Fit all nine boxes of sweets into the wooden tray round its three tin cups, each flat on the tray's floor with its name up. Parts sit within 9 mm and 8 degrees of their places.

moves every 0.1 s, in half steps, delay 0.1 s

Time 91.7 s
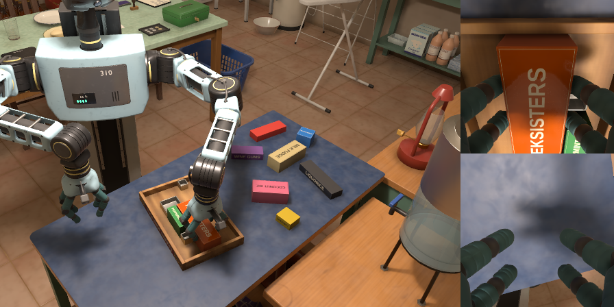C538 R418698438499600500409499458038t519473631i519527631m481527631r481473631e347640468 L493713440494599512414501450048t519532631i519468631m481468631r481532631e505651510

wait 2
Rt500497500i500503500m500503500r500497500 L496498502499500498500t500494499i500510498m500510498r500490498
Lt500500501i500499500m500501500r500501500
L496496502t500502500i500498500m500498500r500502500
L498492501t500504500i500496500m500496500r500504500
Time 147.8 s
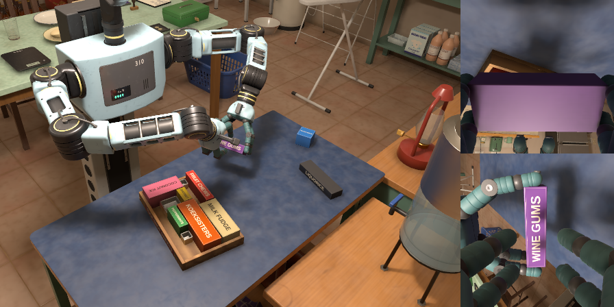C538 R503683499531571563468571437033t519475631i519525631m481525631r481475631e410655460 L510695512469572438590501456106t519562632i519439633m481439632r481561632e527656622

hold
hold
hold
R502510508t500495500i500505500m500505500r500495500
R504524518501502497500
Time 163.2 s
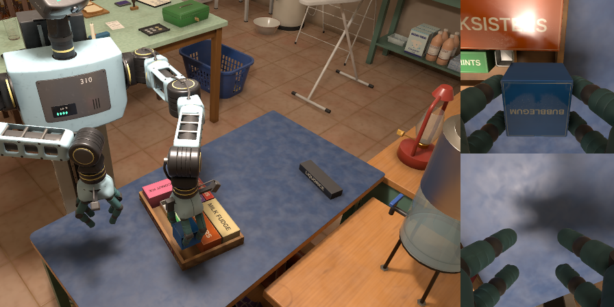C538 R428698434500600500404500473033t518475632i519525631m481525631r481475631e352638440 L483699426500600500552500414048t519532630i519468631m481468631r481532631e476649503

L504514512499500498500
L502518508
L500524504
L500528504
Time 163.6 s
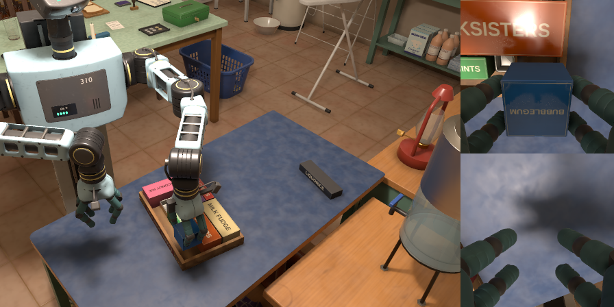C538 R429698434500600500404500473033t518475632i519525631m481525631r481475631e352638440 L484702427501600500552500414048t519532630i519468631m481468631r481532631e478651504

L501532506493500495500
L503532510484500490500
L501528511
L500522509
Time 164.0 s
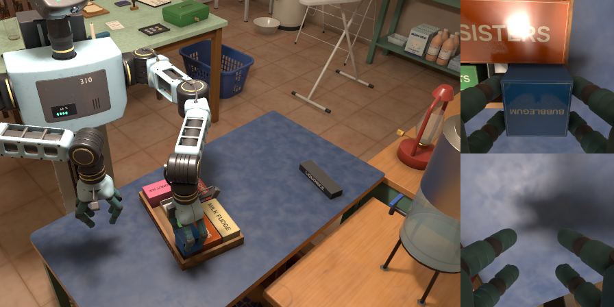C538 R429698434500600500404500473033t518475632i519525631m481525631r481475631e352638440 L484708428505600494552493415048t519532630i519468631m481468631r481532631e484653508

L496512509
L494508510
L496506506504500503500
L499508503507500505500
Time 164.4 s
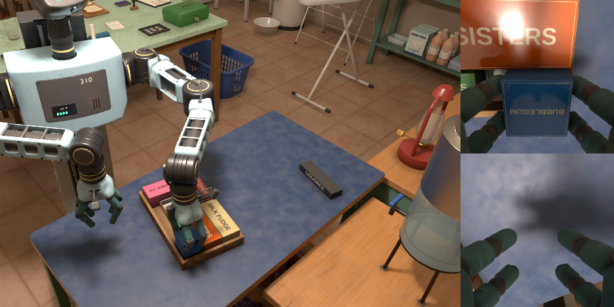C538 R429698434500600500404500473033t518475632i519525631m481525631r481475631e352638440 L484710429505600493552492415048t519532630i519468631m481468631r481532631e485654509

L501516497513500507500
L502522495513500507500
L500524496
L499520498
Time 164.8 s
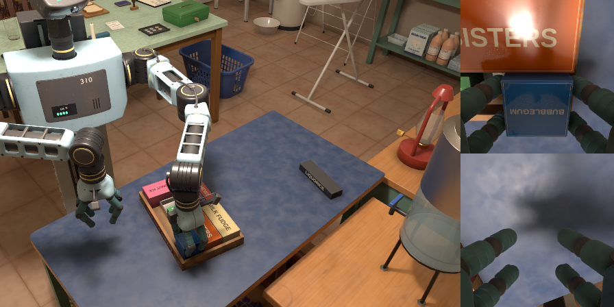C538 R429698434500600500404500473033t518475632i519525631m481525631r481475631e352638440 L484713428501600500552499414048t519532630i519468631m481468631r481532631e480656505

L498514501
L498506501
hold
hold
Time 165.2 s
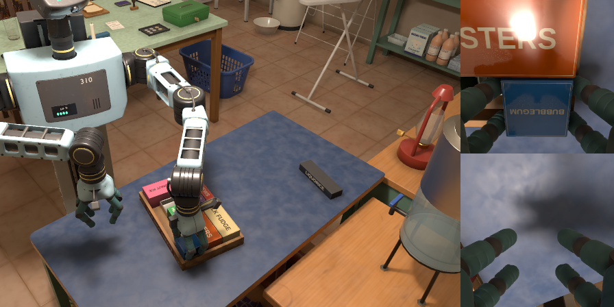C538 R429698434500600500404500473033t518475632i519525631m481525631r481475631e352638440 L484715428501600500552500414048t519532630i519468631m481468631r481532631e479657504

hold
hold
hold
L500498504
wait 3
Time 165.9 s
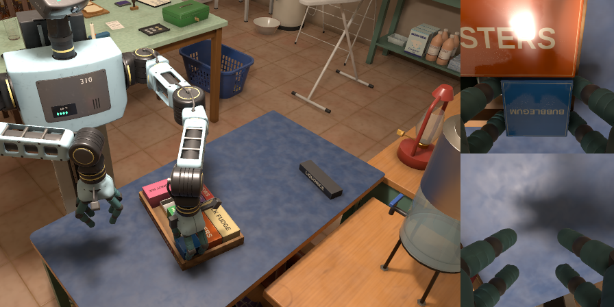C538 R429698434500600500404500473033t518475632i519525631m481525631r481475631e352638440 L485715428501600500552500414048t519532630i519468631m481468631r481532631e479657504

Rt500495500i500505501m500505500r500495501 Lt500491499i500515498m500514498r500486498
Lt500497500i500505500m500505500r500495500
Ri500504500r500496500 L497496504t500501500i500499500m500499500r500501500
L497490504t500503500i500497500m500497500r500503500
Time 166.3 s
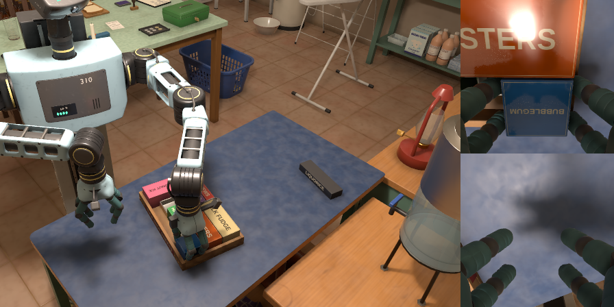C538 R429698434500600500404500473042t518471631i519529632m481529631r481471631e352638440 L485715428501600500552500414050t519533631i519466631m481466631r481533631e479657504

L497474504t500505500i500495500m500495500r500505500
L501456506t500506500i500495500m500495500r500506500
L518442522500494500500t500504500r500504500
L539438543497488499500i500498500m500498500
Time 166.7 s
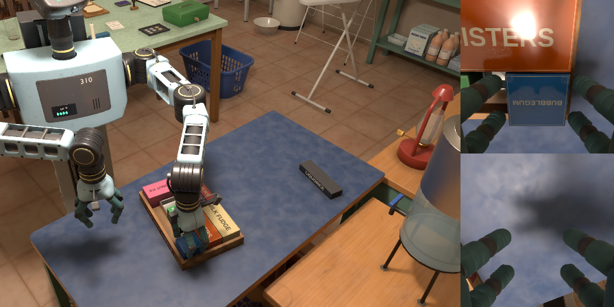C538 R428698434500600500404500473043t518470631i519530631m481530631r481470631e352638440 L485709428501600500552499415061t519539631i519461631m481462631r481538631e480654505

L569450571497476499500
L592470595495466498500
L608488609495456498500
L614498615493450499500
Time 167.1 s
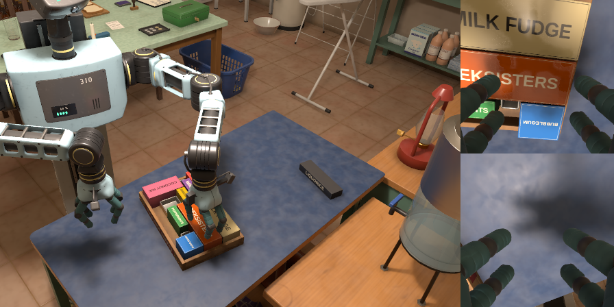C538 R429698434500600500404500473043t518470631i519530631m481530631r481470631e352638440 L499703441502600497566496425062t519539631i519461631m481461631r481539631e495651520

L615500617493446499500
L615502617490442498500
L615502617490438498500
L612502616489434501500
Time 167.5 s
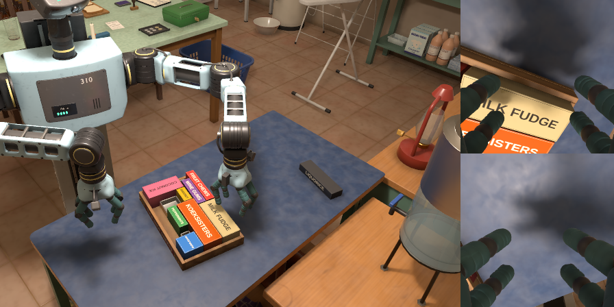C538 R429698434500600500404500473043t518470631i519530631m481530631r481470631e352638440 L518703460505600492586492450062t519539631i519461631m481461631r481539631e505652540

L612502616489434501500
L614502615487434502500
L613502613487434502500
L613500613487434504500
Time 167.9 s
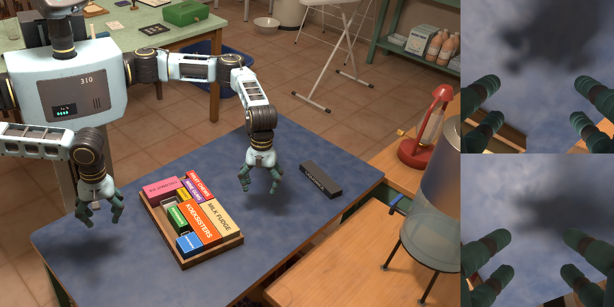C538 R429698434500600500404500473043t518470631i519530631m481530631r481470631e352638440 L538704479507599487599491487062t519539631i519461631m481461631r481539631e508654558

L613500613487436504500
L613500613487440504500
L612502616488444504500
L611502614488448504500
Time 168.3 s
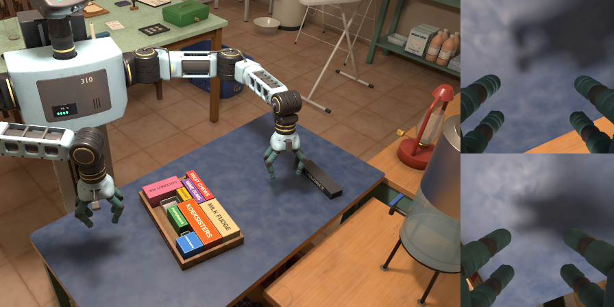C538 R429698434500600500404500473043t518470631i519530631m481530631r481470631e352638440 L557704498509598482597495522062t519539631i519461631m481461631r481539631e508655570

L607500610490454503500
L598500601490460503500
L581500582494470501500
L561498563496480500500
